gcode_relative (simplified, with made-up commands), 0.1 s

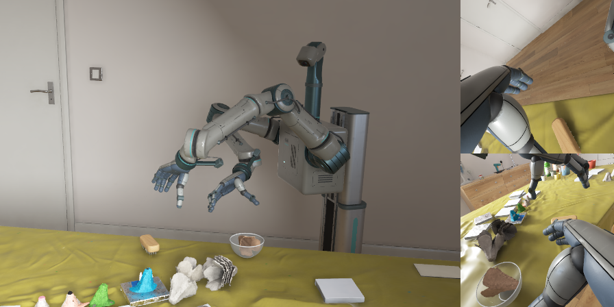R 428 266 120, -2 79 -62, 100 3 0, 93, tips 15 -26 115, 22 118 110, 4 120 114, -13 120 110, -29 115 88. L 628 266 160, 27 1 -96, -17 98 -4, 93, tips 15 20 117, 21 -114 113, 4 -115 117, -12 -115 113, -28 -111 92. Camera 861 1633 620, -28 -93 -23, -96 28 3

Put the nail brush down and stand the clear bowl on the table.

M2
